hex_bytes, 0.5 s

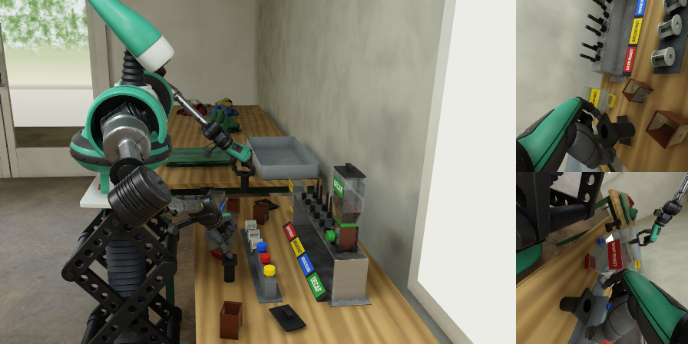R -77 636 1273, 47 88 8, -16 -1 99, 51, tips 15 1 124, 15 91 126, 6 44 74, -10 40 66, -21 39 59. L -41 568 1805, 17 87 46, -93 -1 36, 35, tips 15 -13 124, 15 -81 125, 6 -44 64, -9 -41 58, -21 -41 53. Base. Camera 1484, 1 30 95, 100 -2 0

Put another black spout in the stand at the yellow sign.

800800800800800800774800800800800800800800800800800800800800800800832347580A337FCC08CAE8008008008008008008007F37ED7F47F77F77FC7F57ED800800800
